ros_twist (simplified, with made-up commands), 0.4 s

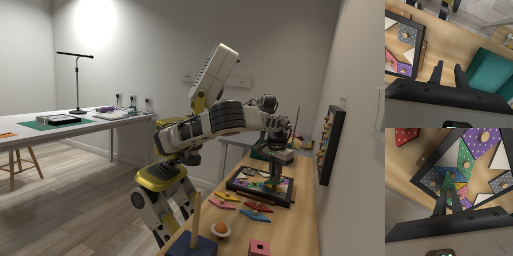R 405 -16 871, 8 15 -98, -89 45 0, 13. L 292 230 922, -1 -1 -100, -16 99 -1, 28. Base. Camera 486 -866 1214, -46 86 -23, 87 49 9

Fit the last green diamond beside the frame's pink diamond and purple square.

right_twist: {linear: {x: -0.058, y: 0.154, z: -0.002}, angular: {x: 0.00, y: 0.00, z: 0.58}}
right_gripper: {position: 0.000}
left_twist: {linear: {x: 0.001, y: 0.042, z: -0.001}, angular: {x: 0.00, y: -0.03, z: 0.00}}
left_gripper: {position: 0.028}
cmd_vel: {linear: {x: 0.000, y: 0.000}, angular: {z: 0.000}}
